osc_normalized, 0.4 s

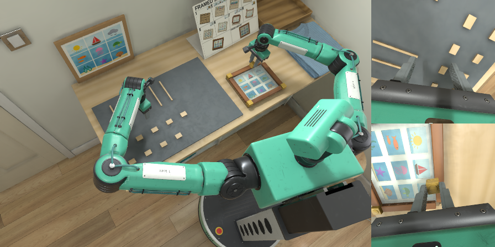R 659 -162 86, 0 1 -100, 95 32 0, 25. L 511 483 129, 0 -1 -100, -89 -45 1, 70. Base. Camera -68 481 1188, 39 -15 -91, -29 -96 3

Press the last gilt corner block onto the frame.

[0.194, -0.453, -0.076, -0.005, 0.001, -0.141, 0.69, 0.000, 0.000, 0.000, 0.000, 0.000, 0.000, -0.26, 0.000, 0.000, 0.000]
